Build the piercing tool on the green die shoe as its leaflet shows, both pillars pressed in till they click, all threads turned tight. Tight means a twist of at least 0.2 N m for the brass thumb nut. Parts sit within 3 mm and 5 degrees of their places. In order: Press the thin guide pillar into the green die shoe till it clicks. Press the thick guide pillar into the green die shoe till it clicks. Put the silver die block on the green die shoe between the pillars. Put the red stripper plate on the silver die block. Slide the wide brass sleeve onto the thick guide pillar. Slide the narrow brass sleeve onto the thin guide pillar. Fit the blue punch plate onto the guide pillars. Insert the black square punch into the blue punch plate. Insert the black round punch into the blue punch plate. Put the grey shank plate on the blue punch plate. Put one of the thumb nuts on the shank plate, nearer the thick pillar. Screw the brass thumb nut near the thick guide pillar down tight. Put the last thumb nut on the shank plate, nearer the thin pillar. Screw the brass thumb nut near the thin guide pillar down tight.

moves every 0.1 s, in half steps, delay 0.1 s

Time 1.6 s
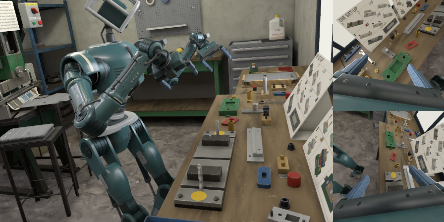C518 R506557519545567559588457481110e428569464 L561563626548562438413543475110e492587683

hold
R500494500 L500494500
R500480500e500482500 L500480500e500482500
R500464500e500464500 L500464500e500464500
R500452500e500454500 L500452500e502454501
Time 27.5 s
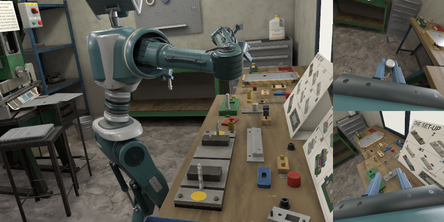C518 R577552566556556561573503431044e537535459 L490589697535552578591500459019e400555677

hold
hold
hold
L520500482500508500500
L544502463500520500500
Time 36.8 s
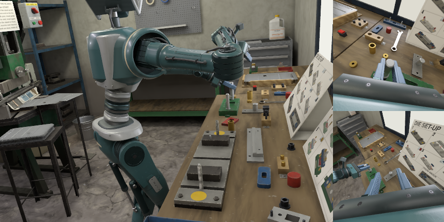C518 R577552566556556561573503431044e537535459 L578600636584554495495498400019e462562662

L498502499
L500508500
L500510500
L500510500
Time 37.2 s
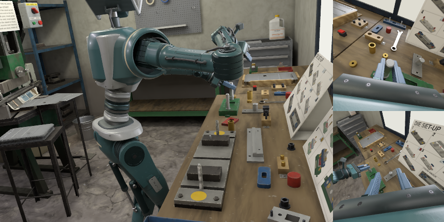C518 R577552566556556561573503431044e537535459 L578601636584554495495499400019e461563661

hold
L500510500
hold
L500508500
L500502500
L500496500
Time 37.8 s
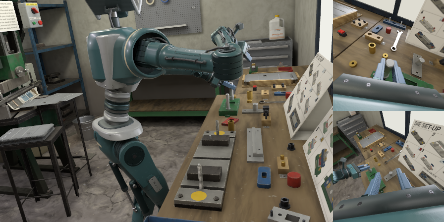C518 R577552566556556561573503431044e537535459 L578601636584554495495498400019e461563661

L501494502
L501492504
L501496504
L501502502
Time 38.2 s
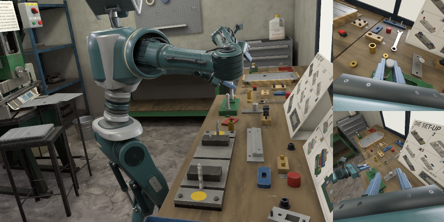C518 R577552566556556561573503431044e537535459 L578600637584554495496498400019e462562662

L500508500
L500510500
L500510500
hold
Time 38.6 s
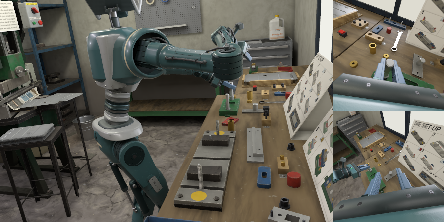C518 R577552566556556561573503431044e537535459 L578601637584554495495498400019e462563661

hold
L500502500
L500496500e499504498
L499494498
L500492494
L500498494
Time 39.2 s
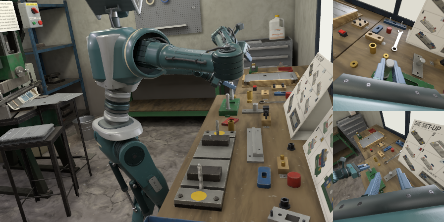C518 R577552566556556561573503431044e537535459 L578601637584554495495498400019e461563661

L501502496
L500508500
L500510500
hold
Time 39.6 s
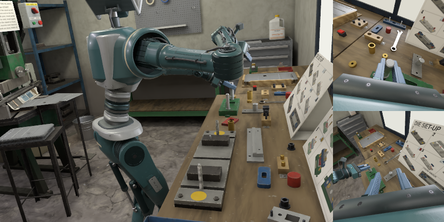C518 R577552566556556561573503431044e537535459 L578601636584554495495498400019e462564661

L498510501
hold
hold
L500502500
L500494500
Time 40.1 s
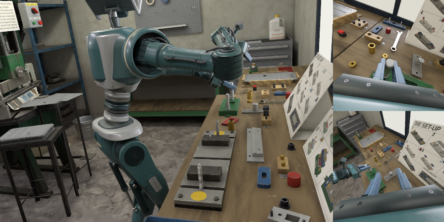C518 R577552566556556561573503431044e537535459 L578601636584554495495498400019e462564661

hold
hold
L498496501
hold
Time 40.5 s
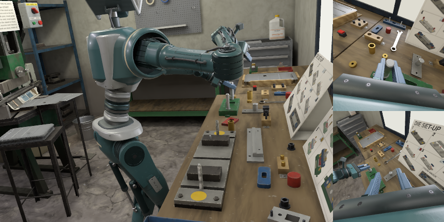C518 R577552566556556561573503431044e537535459 L578600636584554495495498400019e462563661

L500498500
L501500502
L501502502
L501508502
L500512500
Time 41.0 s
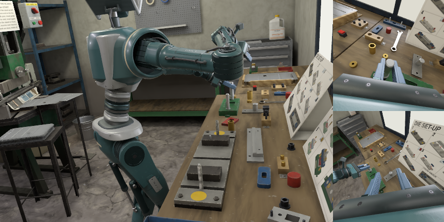C518 R577552566556556561573503431044e537535459 L578601637584554495495498400019e462563661

hold
L498510501500500500500
hold
hold
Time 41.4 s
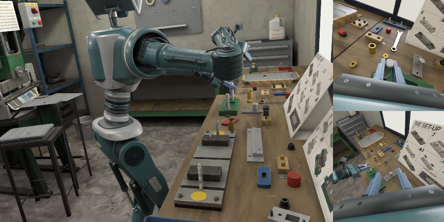C518 R577552566556556561573503431044e537535459 L578601637584553495495499400019e461564661

L500502500
L500496500
L501494498
L503492497
L503496497
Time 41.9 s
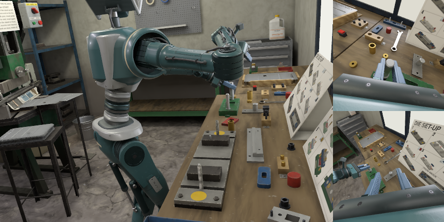C518 R577552566556556561573503431044e537535459 L578601636584554495495498400019e462563661

L502502499
L500508500
L500510500
L500508500
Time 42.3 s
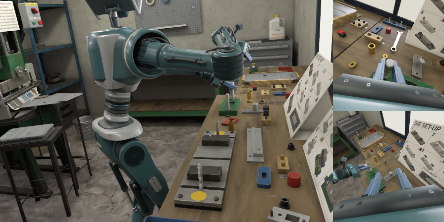C518 R577552566556556561573503431044e537535459 L579601636584554495495499400019e462563660

hold
hold
L498502501
L498494501
L495492504
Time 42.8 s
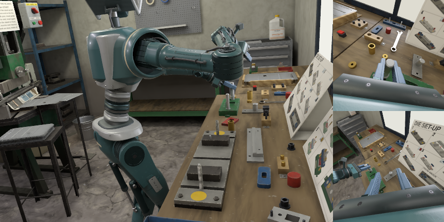C518 R577552566556556561573503431044e537535459 L579601636584554495495498400019e462563661

L495492504
L494498502
L496502501
L496508501
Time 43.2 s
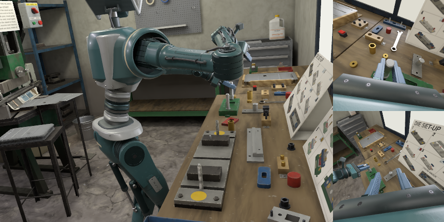C518 R577552566556556561573503431044e537535459 L578601637584554495495499400019e461563662

L498510501
L498510501
hold
hold
L500502500
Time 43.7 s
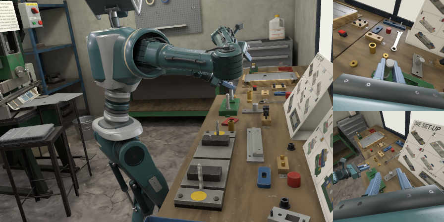C518 R577552566556556561573503431044e537535459 L577601637585553495495499400019e461564661

L501494502
L504492501
L508492500
L506498498
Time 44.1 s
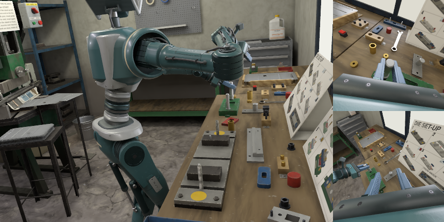C518 R577552566556556561573503431044e537535459 L578600637584554495495499400019e462562661

L504502499
L502508499
L500510500
L500508500
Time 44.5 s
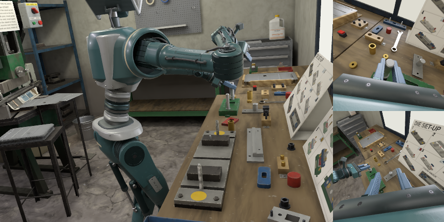C518 R577552566556556561573503431044e537535459 L579601637584554495495499400019e462563661

hold
L500510500
hold
L500508500
L500502500
L498494501
L495492497
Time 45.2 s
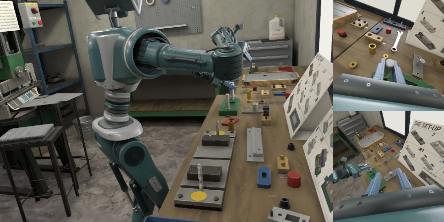C518 R577552566556556561573503431044e537535459 L579601637584554495495499400019e462563661

L493492496
L495498495
L497502497
L498508499
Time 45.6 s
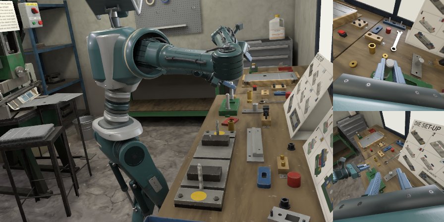C518 R577552566556556561573503431044e537535459 L578601636584554495495499400019e461563661

L498512501
hold
L500510500
hold
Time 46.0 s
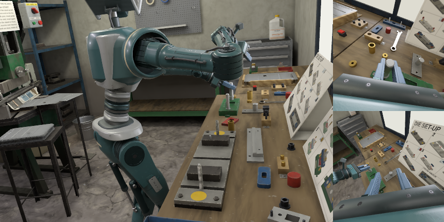C518 R577552566556556561573503431044e537535459 L577601636584554495495499400019e461563661

hold
L500502500
L501496502
L501494504
L502492508
L502496506
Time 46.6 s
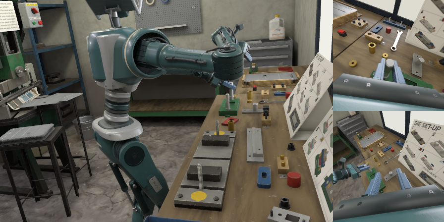C518 R577552566556556561573503431044e537535459 L578601636584554495495498400019e461562662

L503502503
L502508501
L500510500
L498510501
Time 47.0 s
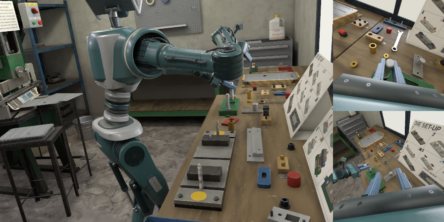C518 R577552566556556561573503431044e537535459 L578601637584554495495498400019e461563661

hold
hold
L500502500
L499494498
L499494496
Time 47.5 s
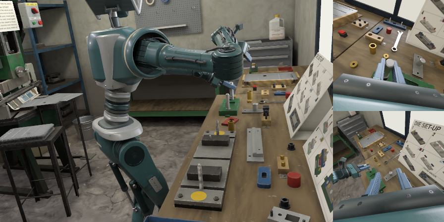C518 R577552566556556561573503431044e537535459 L578601637584554495495499400019e462562662

L500492494
L500496492
L500500494
L501508496
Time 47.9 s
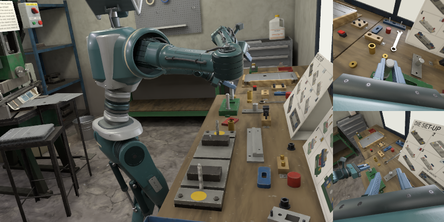C518 R577552566556556561573503431044e537535459 L578601636584554495495499400019e462563661

L499512498
hold
hold
hold
L500502500e499506496
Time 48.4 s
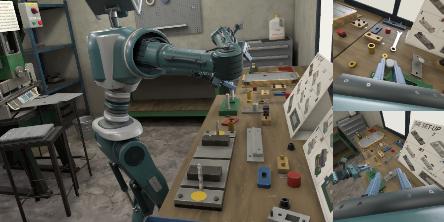C518 R577552566556556561573503431044e537535459 L578601636584553495495499400019e462563661

L500496500
L501494502
L504492505
L504496505
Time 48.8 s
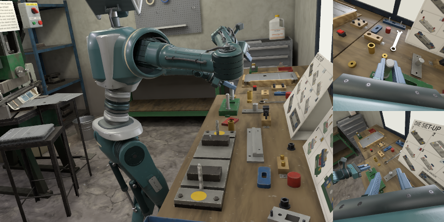C518 R577552566556556561573503431044e537535459 L578601636584554495495498400019e462563661

L503502503
L501508502
L500512500
hold
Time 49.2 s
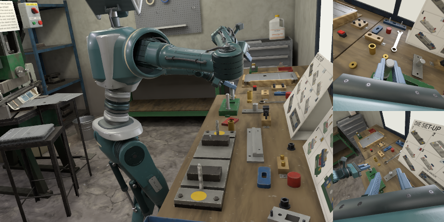C518 R577552566556556561573503431044e537535459 L579601637584554495495499400019e462563660

hold
hold
L498500499
L496492499
L489488499
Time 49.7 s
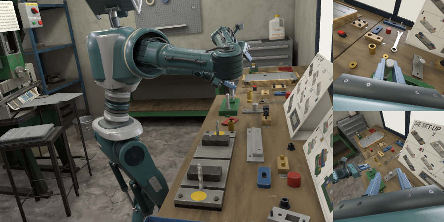C518 R577552566556556561573503431044e537535459 L579601636584554495495499400019e462563661

L485486500
hold
L496496501
hold
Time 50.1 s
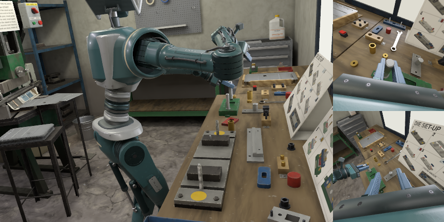C518 R577552566556556561573503431044e537535459 L577599636584554495495499400019e460563662

hold
L501500502
L502504501
L502508499
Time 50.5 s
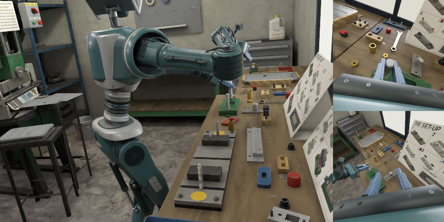C518 R577552566556556561573503431044e537535459 L577600637584554495495499400019e460563662

L499510498
L498512501
L498510501
L500506500
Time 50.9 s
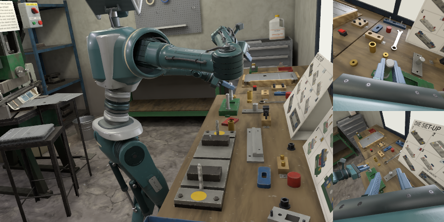C518 R577552566556556561573503431044e537535459 L577602637584554495495499400019e460564661

hold
hold
hold
L500510500
L500522500
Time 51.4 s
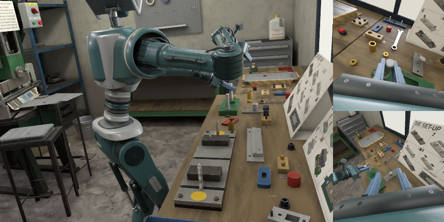C518 R577552566556556561573503431044e537535459 L577603637584554495495499400019e460564661

L500528500
L500526500
L500532500500500500500
L500540500
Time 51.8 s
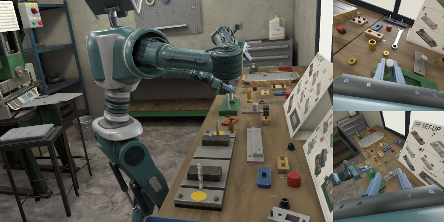C518 R577551566556556561573502431044e537535459 L577605637585552495495499400019e460566660

L500542500
L500542500
hold
hold
L500522500
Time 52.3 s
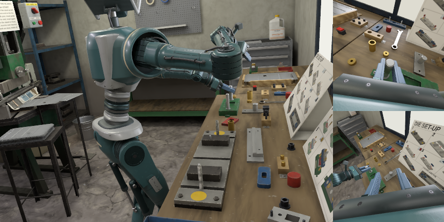C518 R577551566556556561573502431044e537535459 L577606637586551495495499400019e460567660

L500504500
L500496500
L500494500
L502492499
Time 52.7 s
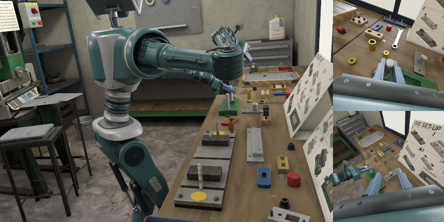C518 R577552566556556561573503431044e537535459 L577606637585553495495498400019e460566661

hold
hold
L502494499
L502498499500500500513
hold
